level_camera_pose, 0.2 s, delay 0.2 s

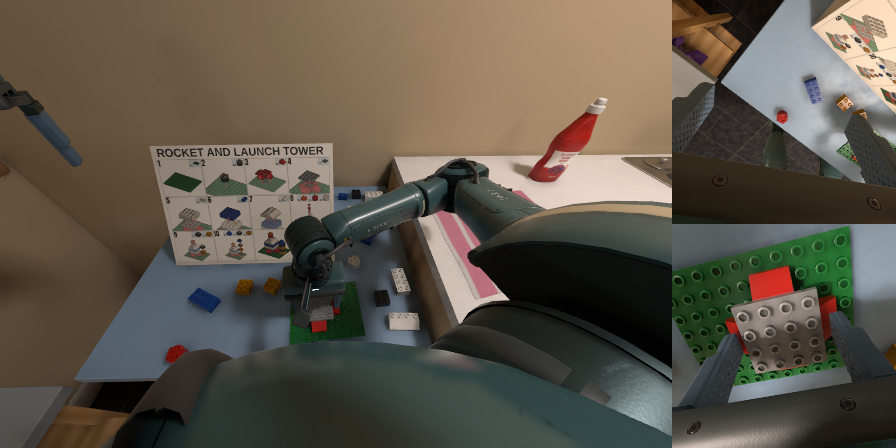R -41 469 215, 0 100 -1, -99 0 -12, 74. L -445 168 274, -1 100 0, 87 1 50, 110. Base. Head -30 46. Camera 1309, 0 72 70, 100 0 0
R490617304500600499401500488074 L389542319499600500587501550110 B500500500 E500500

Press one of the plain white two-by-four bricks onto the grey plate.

R499608314500600499400500502066
